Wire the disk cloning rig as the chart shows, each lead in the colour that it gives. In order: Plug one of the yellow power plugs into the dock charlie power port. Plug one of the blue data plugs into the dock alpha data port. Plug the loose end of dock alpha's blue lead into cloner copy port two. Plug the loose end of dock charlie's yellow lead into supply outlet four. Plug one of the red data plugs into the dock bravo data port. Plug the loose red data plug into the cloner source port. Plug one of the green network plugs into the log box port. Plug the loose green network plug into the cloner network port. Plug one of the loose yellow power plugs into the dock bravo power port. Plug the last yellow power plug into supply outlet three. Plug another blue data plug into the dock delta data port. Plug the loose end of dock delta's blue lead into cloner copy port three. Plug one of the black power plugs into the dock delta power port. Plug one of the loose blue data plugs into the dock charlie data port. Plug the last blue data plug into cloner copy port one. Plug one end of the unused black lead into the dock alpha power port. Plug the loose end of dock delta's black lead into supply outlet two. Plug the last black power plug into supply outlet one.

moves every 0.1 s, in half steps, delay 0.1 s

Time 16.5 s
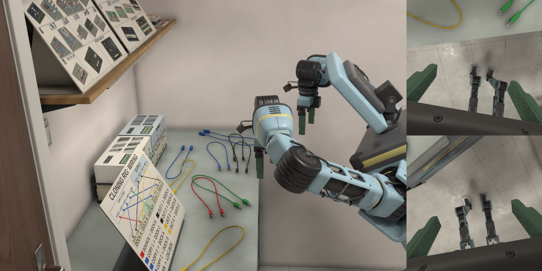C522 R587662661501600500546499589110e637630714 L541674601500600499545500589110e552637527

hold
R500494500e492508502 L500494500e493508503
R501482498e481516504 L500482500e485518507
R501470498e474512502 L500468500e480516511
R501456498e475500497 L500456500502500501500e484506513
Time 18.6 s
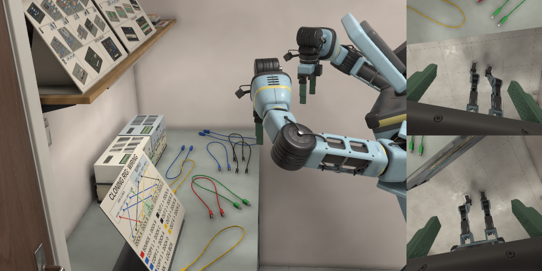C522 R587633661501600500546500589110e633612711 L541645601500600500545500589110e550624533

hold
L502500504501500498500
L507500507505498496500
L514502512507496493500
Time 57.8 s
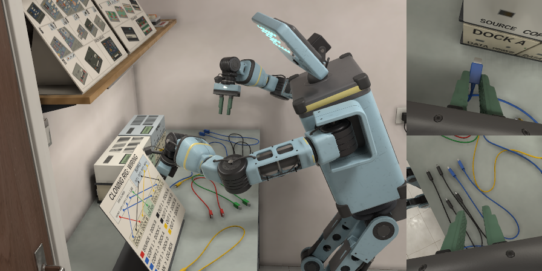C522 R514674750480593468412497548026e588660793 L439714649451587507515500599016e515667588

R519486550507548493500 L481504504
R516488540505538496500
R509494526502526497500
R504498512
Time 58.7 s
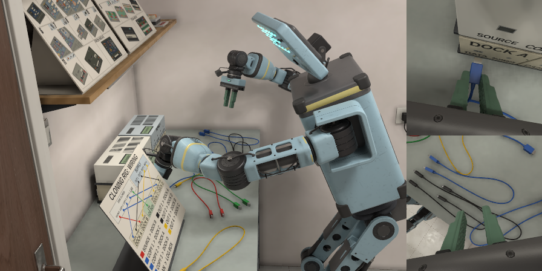C522 R518671760476595479434499575026e595655796 L435715650451587507515501599016e515667590

L484502499501498496500
L483502500501498496500
L483500500
L481500504
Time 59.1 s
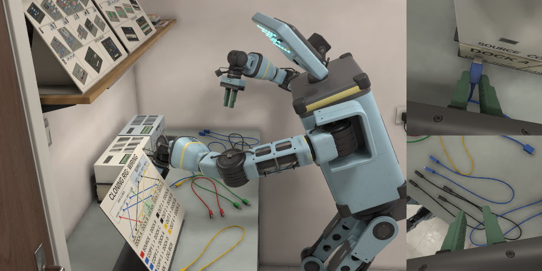C522 R518671760476595479434499575026e595655796 L432715650453588506514500599016e515665595

L476500503
L476500503
L474500502
hold
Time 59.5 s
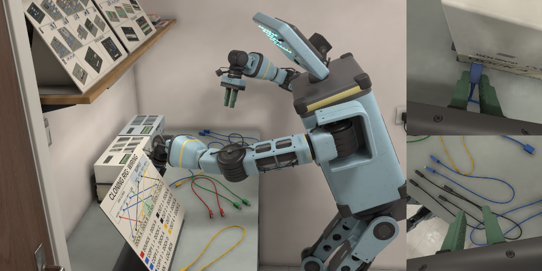C522 R519671760475595479434499575026e595655796 L430715650455589506514500599016e515664599

hold
hold
hold
L490500500
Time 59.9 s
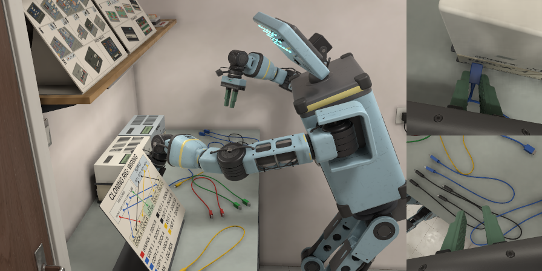C522 R519670760475595479434499575026e595655796 L430715650455589506514500599016e515664599

L498500499
L503500499e497500479
L506500499
hold
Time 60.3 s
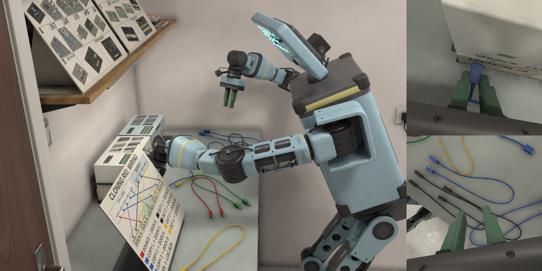C522 R518671761476595479434499575026e594655796 L430715650453588507514500599016e514664596

hold
L494500501
L486500503
hold
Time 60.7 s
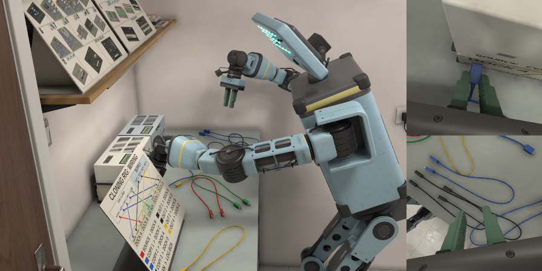C522 R519671760476595479434499575026e595655796 L430715650454589506514500599016e514664598

hold
L491500499
L496500499501500503517
hold
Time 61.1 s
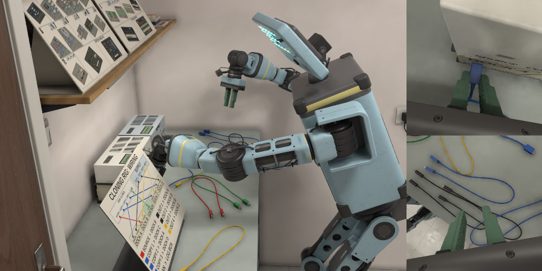C522 R518671760476595479434499575026e595655796 L430715650454588506514500599024e514664597

L500502500
hold
R498500499502502501500 L503496499
R486510500504516498500 L510482500
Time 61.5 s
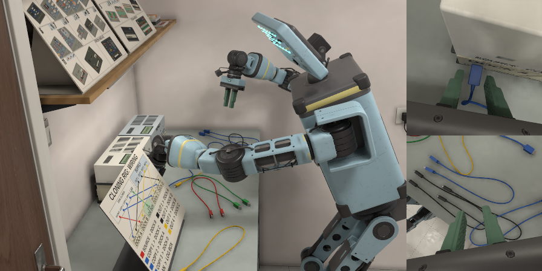C522 R518671760475595480435499576026e594655796 L430715650453588506514500599033e514664597

R471520500507532497504 L522462496
R457528499509546497500 L541446494500504500500
R447532500511556498503 L561440493499506497500
R442536499510560500500 L578440493498510496500
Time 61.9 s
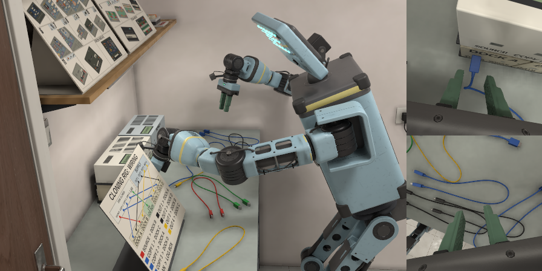C522 R509676760473596493461496592032e585660793 L438705649454588507516500599033e514662587

R443536502509562504500e451514479 L587444494496512495500e502484441
R443536502512562508500e454510478 L594448494496514495500e504482445
R443534502510560510505 L601448494496516495500e505484450
R444534500509560511500 L607450493496518492500e506486456
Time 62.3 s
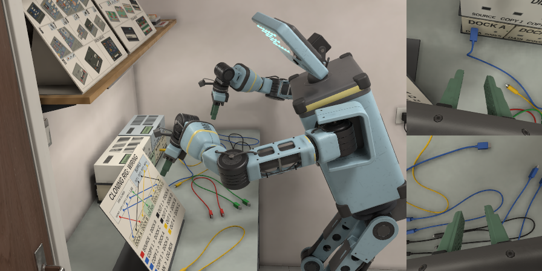C522 R497684761471595512506489599037e575663787 L458693648457590510526502596033e514659575

R444534500510560514500 L607452493496518492500
R444536500510560517500 L608452491496518492500
R443538502508558520505 L607452486497520493500
R443538505509556523500 L601452472497522493500e508476460
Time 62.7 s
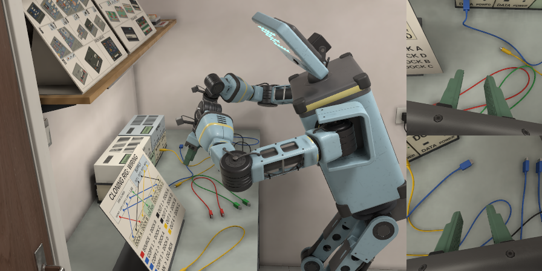C522 R485692761470590531549487586042e564669779 L481682646462592513539503592033e516657567

R443538505509554526500 L593454457496524492500e512454443
R443540505509552526500 L576460435496524492500e523456424
R444544508508550527503 L556468415496524492500
R448550515507542525500 L532478396497524493500
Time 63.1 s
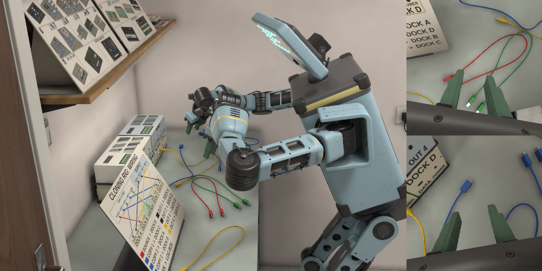C522 R473701763470583548580495560045e556675769 L497674633469593517555503584033e521649552

R455552523506530519500 L514484388497522493500
R470548526502516511500 L500492384497520493500
R483538525 L491498382499518494500
R493522517 L489500381498518496500
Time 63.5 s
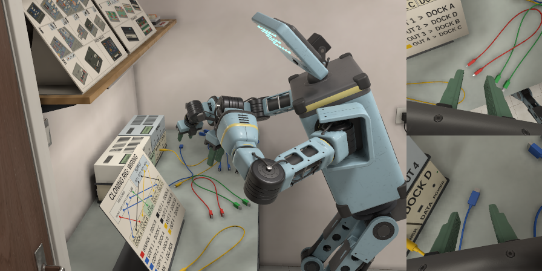C522 R466711768470579554588501547045e553678764 L498672608475595520567502574033e536649531

L491500382499518497500
L493500383499518497500e587484436
L491500385499516497500
L490500391499516497500
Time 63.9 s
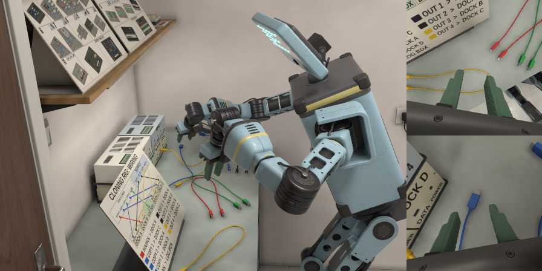C522 R466712769470579554588501548045e554678764 L496671583480595523576501565033e555647517

L490502398499514497500
L490500416499512497500
L491500438498510499500
L495500468
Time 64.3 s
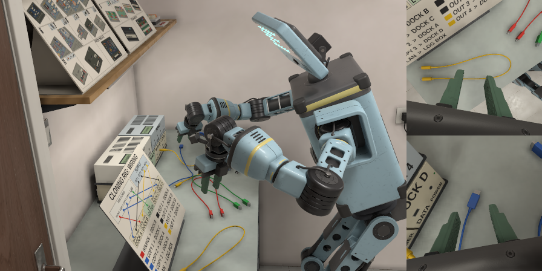C522 R466712769470579554588501548045e554679764 L494672565484595525582499558033e564645512

hold
hold
L500500500
hold
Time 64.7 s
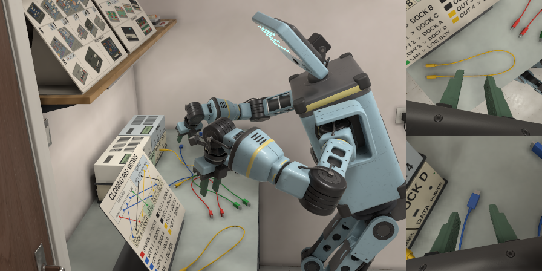C522 R466712769470579554588501548045e554679765 L494671563483596524582500557033e565645512

hold
hold
R499500497
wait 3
R492516512500506500496
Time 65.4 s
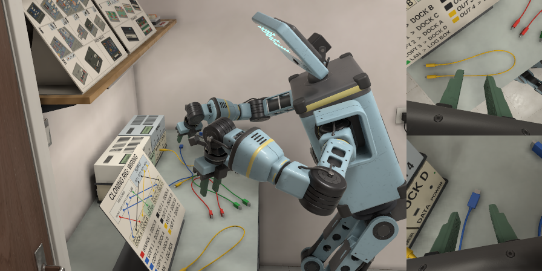C522 R466712768470579554588501548045e554679764 L494671563483596524582500558033e565645512

R484534523500512500493
R481544528500512500500
R482542529502510501500
R489534524
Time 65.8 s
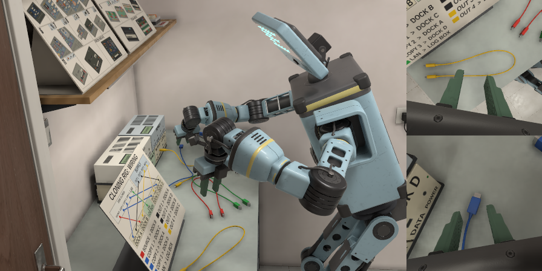C522 R463719773474579556591501541038e551680760 L494672563483596524582500558033e565645512

R494522515 L500500500
R497510508
R499504502
hold
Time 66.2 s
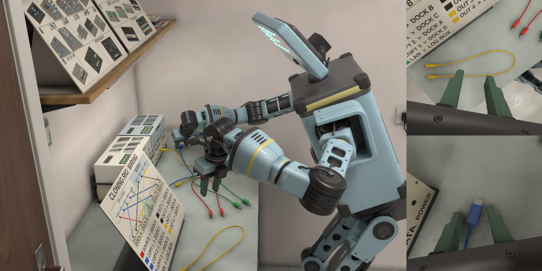C522 R461723776475579556592501540038e550680759 L494671563483596524582500558033e565645512

R500502500500500500462
hold
hold
hold
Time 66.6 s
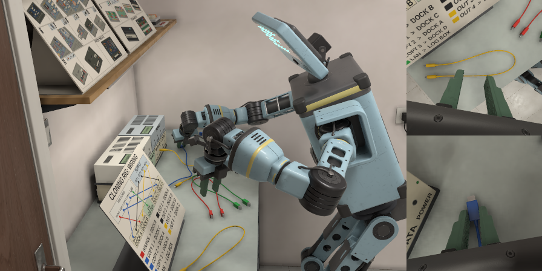C522 R461723776474579556592501540016e551680759 L494672563483596524582500558033e565645512

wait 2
R498486492500500500506
R495468479e488484499
R490448464
R491440457
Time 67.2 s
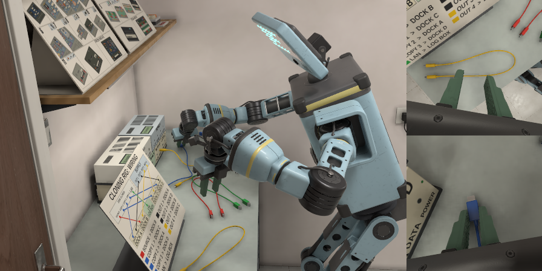C522 R461719773474578556592501540016e549678759 L494672563483596524582500558033e564645512

R490438444498494499500
R488440436498490496500
R489446424498484496500
R487452416497480498500
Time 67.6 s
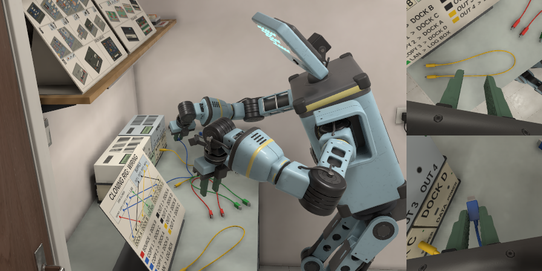C522 R458706760473580554590501545016e544674755 L494671563483596524582500558033e564645512

R487458406495476497500e480484476
R487462402495472497500e479482474
R488466397495468497500e480486469
R487468392495464497500e479490466
